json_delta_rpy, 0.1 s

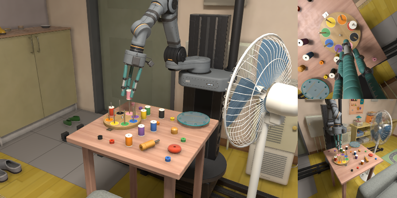R 559 -172 125, 26 -11 -96, 11 -98 14, 32. Base. Camera 1534 492 550, -81 -46 -36, -49 87 0

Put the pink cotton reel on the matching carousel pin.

{"arm": {"position": {"x": -0.5, "y": -0.2, "z": -1.5}, "grip": 0.21}}
